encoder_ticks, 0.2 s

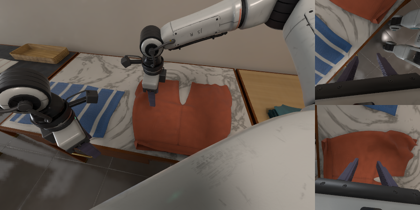R joints 110 35 -117 106 -86 71 12, 473 -172 279, 12 -6 -99, 81 -57 13, 64. L joints 109 32 -112 120 -81 72 10, 364 110 278, 0 0 -100, -96 -29 0, 64. Torso joints 366. Base. Head -25 52. Camera 138 -32 683, 56 -26 -79, -42 -91 0
3301,2449,712,3250,1070,2859,2181,64,3285,2415,772,3408,1122,2871,2159,64,366,0,0,2048,1763,2639

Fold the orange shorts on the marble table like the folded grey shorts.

3291,2425,707,3206,1052,2858,2258,64,3278,2385,776,3396,1121,2866,2213,64,366,0,0,2048,1763,2639
